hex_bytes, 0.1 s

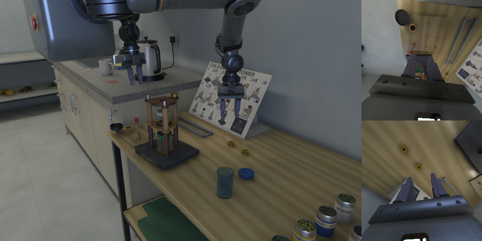R 187 409 1053, 0 100 0, -100 0 -4, 46. L -201 306 1200, 8 98 -15, 88 0 47, 28. Base. Camera 1312, -1 38 93, 100 2 0

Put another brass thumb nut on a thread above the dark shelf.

7FF7CE8EC80080080082F800800800800800800B29800800800
